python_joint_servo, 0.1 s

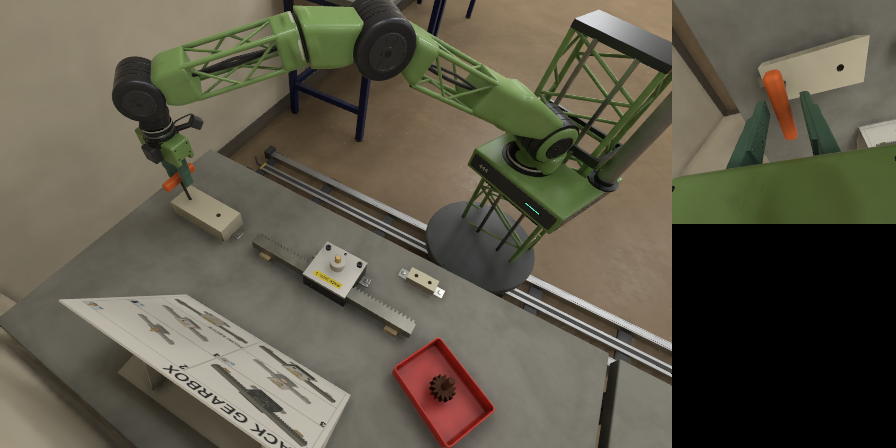R joints 17 56 46 0 78 -42, 1068 -318 119, -1 0 -100, -42 91 0, 40. Torso joints 537. Base. Camera 1104 368 763, -35 -48 -81, -84 55 4
arm.servo_j([0.305, 0.981, 0.803, -0.003, 1.364, -0.735])
arm.gripper.move(0.040)
torso.move(0.537)
base.move(0.000, 0.000, 0.000)

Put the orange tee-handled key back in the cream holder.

arm.servo_j([0.305, 0.975, 0.738, -0.003, 1.437, -0.735])
